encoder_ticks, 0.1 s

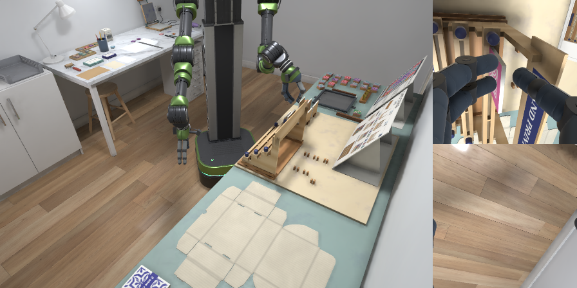R joints 10 53 21 2 -104 3, 692 -327 41, 19 -3 -98, 96 -22 19, 126, tips 0 -75 146, 12 74 147, -12 74 147. L joints -14 25 102 -46 -88 -137, 656 199 252, 21 21 -95, 68 67 30, 13, tips 0 16 145, 12 -14 146, -12 -15 146. Torso joints 603. Base. Camera 1759 -322 914, -78 11 -61, 16 99 -3
2163,2656,2292,2070,867,2078,126,0,-75,146,12,74,147,-12,74,147,1893,2333,3206,1528,1047,487,13,0,16,145,12,-14,146,-12,-15,146,603,0,0,2048

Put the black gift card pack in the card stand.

2163,2658,2289,2070,869,2078,126,0,-75,146,12,74,147,-12,74,147,1968,2285,3307,1644,951,413,14,0,16,145,12,-14,147,-12,-14,147,603,0,0,2048
